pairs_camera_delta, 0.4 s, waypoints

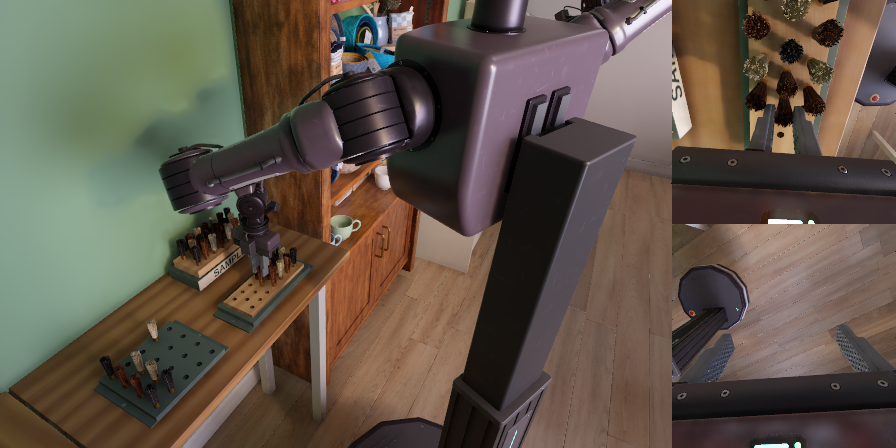R 608 -359 1154, -1 83 56, 79 -34 51, 110. L -195 116 1168, -1 83 56, 87 29 -41, 18. Base. Camera 839, 1 -83 -56

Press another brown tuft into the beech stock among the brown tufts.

R: position x=-2 y=+0 z=+1 rotation rx=+0.0 ry=+0.0 rz=-0.1 | L: position x=+1 y=+10 z=+6 rotation rx=-0.1 ry=-0.1 rz=-0.3 grip=-18 | base forward=+0 left=+0 turn_left=+0.0
